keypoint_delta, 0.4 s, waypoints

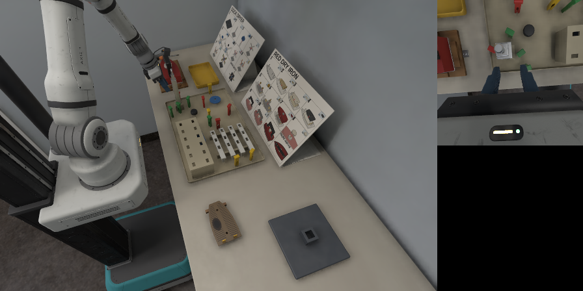R -261 657 870, 29 95 9, 32 -1 -95, 36. Base. Camera 811, -3 78 62, 100 4 0

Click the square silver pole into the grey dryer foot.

R541490518500499502501500503 B500500500
